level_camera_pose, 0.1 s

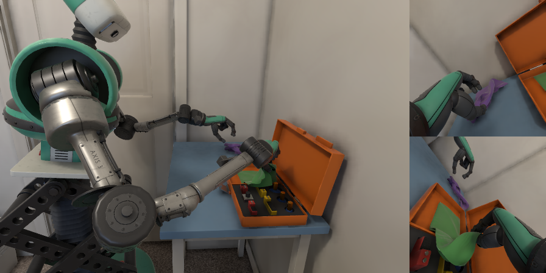R 218 321 683, 47 80 37, 9 -46 88, 0, tips 14 36 126, 24 49 125, 6 50 127, -10 41 60, -22 40 54. L 112 312 957, 53 84 9, -79 54 -30, 36, tips 15 -21 124, 24 -72 125, 6 -72 125, -10 -40 66, -21 -40 59. Base. Camera 1175, 1 31 95, 100 -3 0
R554580421547580537509454588000t500500500i500500500m500500500r500500500l500500500 L528578489553584509421554470036t500500500i500500500m500500500r500500500l500500500 B500500500

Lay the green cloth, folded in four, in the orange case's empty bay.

R554581424548583528509464593000t502515496i498496499m500493497l501500499 Lt500499500m500499500l500500499
